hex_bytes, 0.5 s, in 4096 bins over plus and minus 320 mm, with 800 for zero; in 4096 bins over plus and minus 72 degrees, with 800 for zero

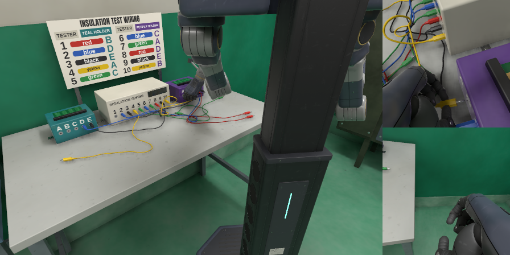R 553 378 1074, -40 91 -6, -14 0 99, 12, tips 17 28 106, 17 66 108, 6 43 74, -10 40 66, -21 39 59. L -21 504 1207, -5 89 45, 69 -29 66, 1, tips 15 -34 107, 19 -56 108, 7 -46 62, -11 -44 55, -23 -42 51. Base. Camera 532, -2 50 87, 100 3 0

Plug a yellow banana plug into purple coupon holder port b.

800800800800800800DFC80080080080080080080080080080080080080080080082E8298018058177FAFFF80B7DB7E180981D7E7800800800801808808800800800800800800
